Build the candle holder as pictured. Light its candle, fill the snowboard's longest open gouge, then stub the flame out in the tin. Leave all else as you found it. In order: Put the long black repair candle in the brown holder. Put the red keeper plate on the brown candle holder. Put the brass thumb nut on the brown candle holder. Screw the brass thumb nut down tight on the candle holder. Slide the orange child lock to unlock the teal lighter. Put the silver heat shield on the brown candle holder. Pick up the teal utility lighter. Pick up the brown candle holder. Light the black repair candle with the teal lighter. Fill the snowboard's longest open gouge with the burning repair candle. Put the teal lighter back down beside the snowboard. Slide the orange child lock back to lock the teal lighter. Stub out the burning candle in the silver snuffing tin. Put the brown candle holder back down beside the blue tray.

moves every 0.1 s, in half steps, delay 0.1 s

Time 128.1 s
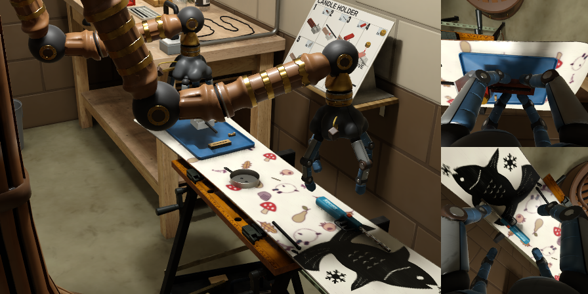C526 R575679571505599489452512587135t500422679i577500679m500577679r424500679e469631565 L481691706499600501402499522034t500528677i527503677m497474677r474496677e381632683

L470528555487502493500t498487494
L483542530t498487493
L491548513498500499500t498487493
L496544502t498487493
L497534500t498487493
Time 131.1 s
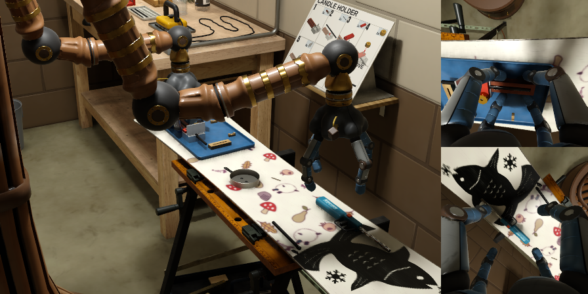C526 R574678571505599489452512587135t500422679i577500679m500577679r424500679e469631565 L476710716503600494403504524057t500538679i538501678m500462678r461500679e377633682

L498496499
L498478499
L497458500
L494446501e497498510
L494440498e497498510
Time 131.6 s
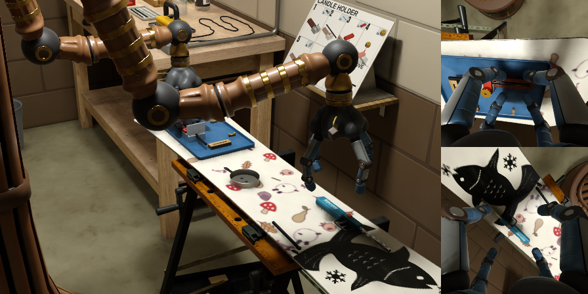C526 R574679571505599489452512587135t500422679i577500679m500577679r424500679e469631565 L476704716503600494403504524058t500538679i538501678m500461678r461500679e377633682

L487434493e497500505
L480432490
L470430483
L462430478
L466444483
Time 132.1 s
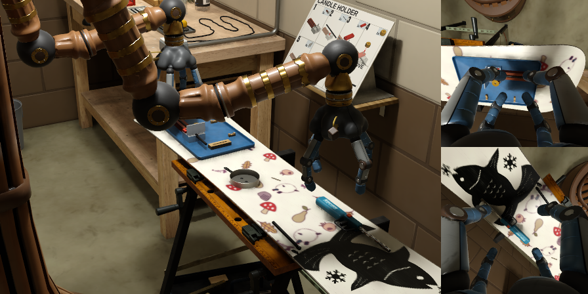C526 R574678571505599489452512587135t500422679i577500679m500577679r424500679e470631565 L471686714504600494403505523058t500538679i538501678m500461678r461500679e374635679

L477464488
L489482495
hold
hold
hold
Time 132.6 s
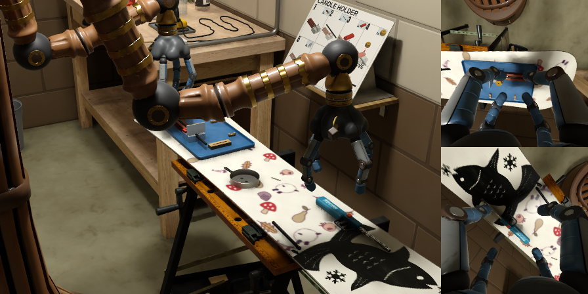C526 R575679571505599489452512587135t500422679i577500679m500577679r424500679e470631565 L467679712503600494403504524058t500538679i538501678m500461678r461500679e372636676

L496498499
hold
hold
hold
hold
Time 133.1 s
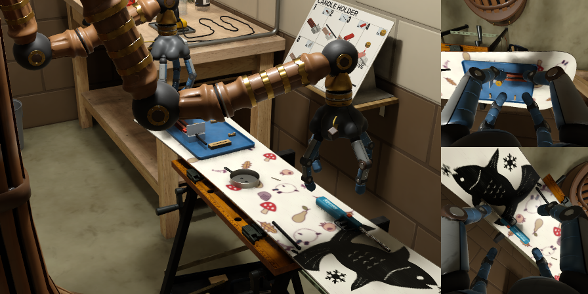C526 R574678571506599489452512587135t500422679i577500679m500577679r424500679e470631565 L467679712503600494403504524058t500538679i538501678m500461678r461500679e372636676

hold
hold
hold
hold
hold
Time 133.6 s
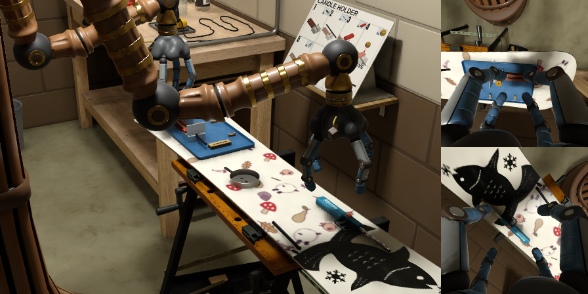C526 R574678571505599489452512587135t500422679i577500679m500577679r424500679e470631565 L467679712503600494403504524058t500538679i538501678m500461678r461500679e372636676

hold
hold
hold
hold
hold
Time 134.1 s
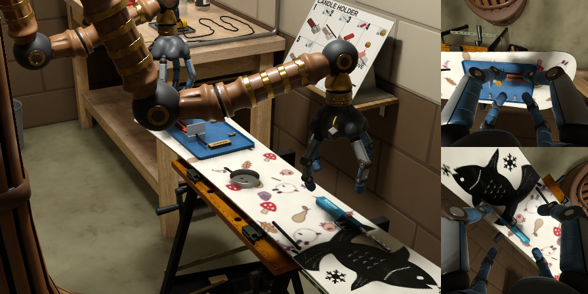C526 R574678571505599489452512587135t500422679i577500679m500577679r424500679e470631565 L467679712503600494403504524058t500538679i538501678m500461678r461500679e372636676

done
